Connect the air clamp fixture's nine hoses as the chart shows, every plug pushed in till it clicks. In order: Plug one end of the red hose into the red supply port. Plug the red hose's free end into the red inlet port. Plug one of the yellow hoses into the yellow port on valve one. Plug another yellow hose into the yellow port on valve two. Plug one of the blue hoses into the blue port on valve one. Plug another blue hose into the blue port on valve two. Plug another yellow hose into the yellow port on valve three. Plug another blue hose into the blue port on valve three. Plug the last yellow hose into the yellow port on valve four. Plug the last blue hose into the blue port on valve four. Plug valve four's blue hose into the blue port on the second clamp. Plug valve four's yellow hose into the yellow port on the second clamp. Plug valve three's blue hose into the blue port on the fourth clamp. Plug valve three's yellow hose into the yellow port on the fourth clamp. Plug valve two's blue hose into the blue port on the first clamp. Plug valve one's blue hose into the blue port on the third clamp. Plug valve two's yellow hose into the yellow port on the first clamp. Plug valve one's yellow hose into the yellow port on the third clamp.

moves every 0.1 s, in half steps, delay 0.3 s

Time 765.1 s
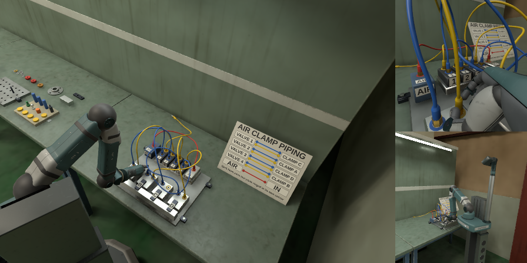C544 R447776455504571570598483511012t522528606i517565608m507544566e427658422

Rt492498500m500500502
hold
hold
R495484487501500497500t492498501
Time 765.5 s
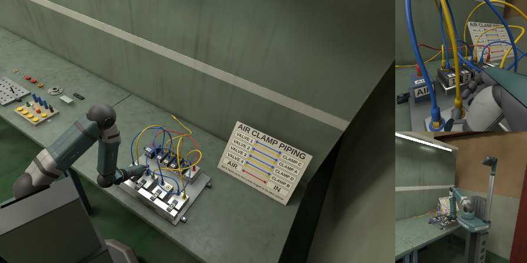C544 R447776455504571570598483511012t520528606i517567608m506543573e427658422

R497460479502502496500
R508434493503502498500
R521416516t501500500
R526404524501500497500t505501500
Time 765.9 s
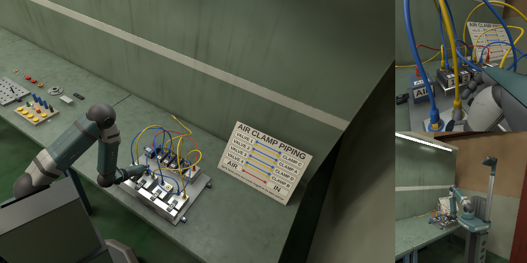C544 R447774454505572570598483510012t517528606i517567608m506543574e426656420

R525400523
R520396518496498498500
R515394514494496497500t502501500
R509392511494496494500
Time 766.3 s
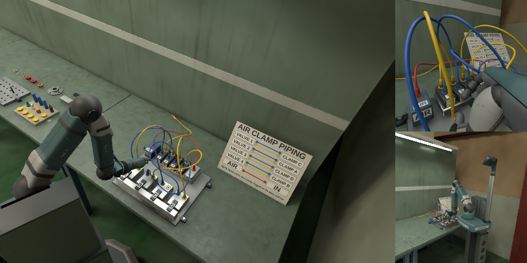C544 R451757455507571571598482509014t514526607i517567608m506544574e418639410

R505390509494494494500
R504392507492494493500
R505392509491492492500
R506394515487490489500
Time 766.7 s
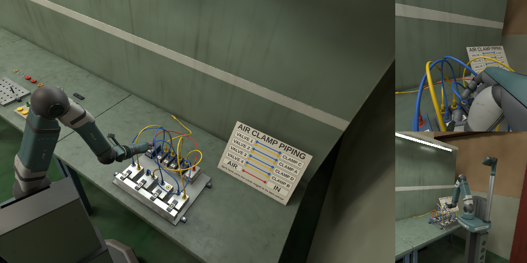C544 R455734458507573568597479512013t517527607i517567608m506544574e400622393

R508402518482486485500
R509422520478482483500
R510448522476482482500
R511472524476480479500
